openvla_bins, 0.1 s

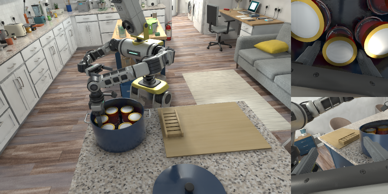R -260 -159 1301, 86 22 -47, -51 47 -72, 104. L -228 117 1053, 6 85 53, 4 53 -85, 83. Base. Camera 1664, -7 -85 -53

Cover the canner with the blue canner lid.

128 128 128 128 128 128 241 127 121 123 128 128 128 192 128 128 128
